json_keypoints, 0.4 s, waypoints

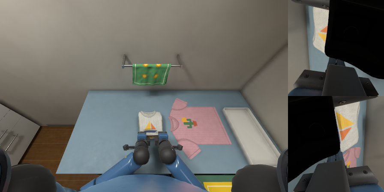R 366 -107 62, 68 0 -73, 73 0 68, 7. L 364 12 62, 69 0 -73, -73 1 -69, 7. Base. Head 0 52. Camera 106 0 791, 62 0 -78, 0 -100 0
{"right": {"points": [283.4, -107.2, 149.4, 355.8, -107.2, 52.8, 375.2, -107.3, 71.0]}, "left": {"points": [281.9, 12.1, 149.7, 354.4, 12.2, 53.1, 374.1, 12.1, 71.8]}, "base": [0.0, 0.0, 0.000], "head": [0.001, 0.901]}

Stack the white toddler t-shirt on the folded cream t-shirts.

{"right": {"points": [280.5, -106.1, 155.6, 351.1, -107.0, 58.0, 366.3, -106.9, 71.1]}, "left": {"points": [278.6, 12.5, 155.2, 349.5, 12.3, 57.9, 364.6, 12.2, 71.0]}, "head": [0.001, 0.904]}
